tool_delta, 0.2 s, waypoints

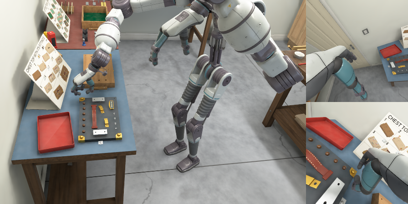R -314 1055 1288, 0 100 0, -93 0 -36, 14, tips 24 34 133, 26 82 135, 9 55 93. L 112 490 859, 0 100 0, 86 0 51, 119, tips 21 14 152, 30 -130 154, 6 -130 154. Base. Camera 1906, 6 64 77, 99 -10 0

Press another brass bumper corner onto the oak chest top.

R501502503500500500501t500499500i501500500m500500500 L500500500 B500500500
